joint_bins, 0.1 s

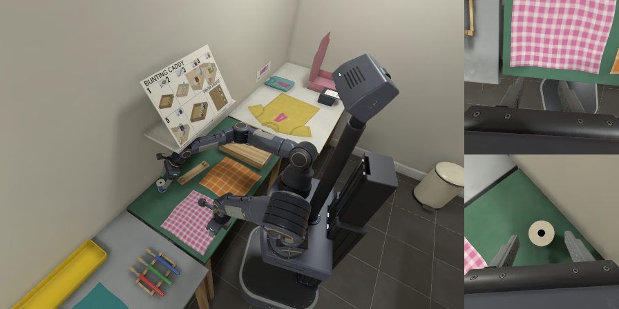R joints 17 90 78 62 -102 59 7, 704 6 67, 44 36 -82, 63 -78 0, 75. L joints 10 10 16 134 -41 33 23, 349 198 126, 20 -5 -98, -26 -97 0, 55. Torso joints 468. Base. Camera 167 640 1065, 19 -67 -72, -96 -29 2

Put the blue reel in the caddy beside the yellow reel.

125 131 127 121 128 125 125 174 128 128 128 128 128 128 128 128 128 128 128 128
